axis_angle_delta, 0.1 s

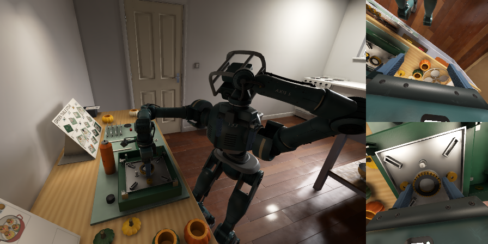R 492 -125 114, 0 0 -100, -38 -93 0, 75. L 309 171 327, 0 0 -100, 0 100 0, 110. Base. Camera 777 419 618, -62 -67 -42, -74 67 2

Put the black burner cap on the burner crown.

right position: -0.1 -0.1 1.2
